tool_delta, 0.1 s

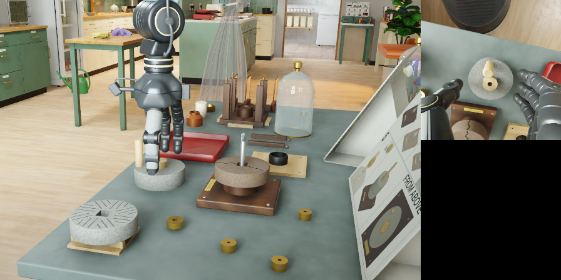R -103 324 944, -1 100 -1, 8 1 100, 117, tips 0 -72 176, 30 64 178, 0 68 178, -30 63 178. Camera 1190, 1 30 96, 100 -2 0

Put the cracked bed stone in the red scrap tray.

R497500450500500500515t500493500i500511500m500509500r500511500
